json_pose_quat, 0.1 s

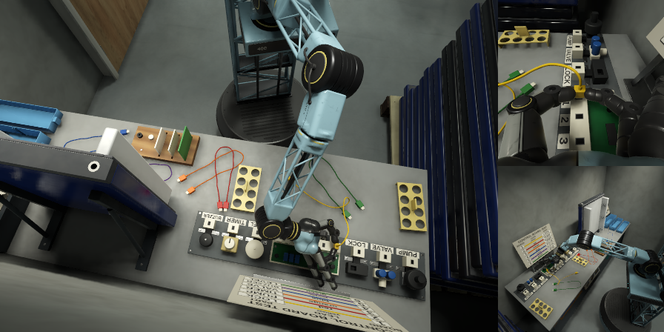R 918 75 77, 34 79 -50, 92 -40 -1, 13, tips 0 -21 157, 30 126 156, 0 15 159, -30 126 156. Base. Camera 993 -209 1140, -36 3 -93, 15 99 -3
{"arm": {"position": [0.918, 0.075, 0.077], "rotation": [0.277, -0.726, -0.475, -0.414], "gripper": 0.013, "thumb": [0.000, -0.021, 0.157], "index": [0.030, 0.126, 0.156], "middle": [0.000, 0.015, 0.159], "ring": [-0.030, 0.126, 0.156]}, "base": [0.000, 0.000, 0.000]}

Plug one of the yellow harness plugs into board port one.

{"arm": {"position": [0.918, 0.074, 0.071], "rotation": [0.276, -0.727, -0.474, -0.413], "gripper": 0.000, "thumb": [0.000, -0.003, 0.146], "index": [0.030, 0.126, 0.155], "middle": [0.000, -0.012, 0.141], "ring": [-0.030, 0.127, 0.155]}}
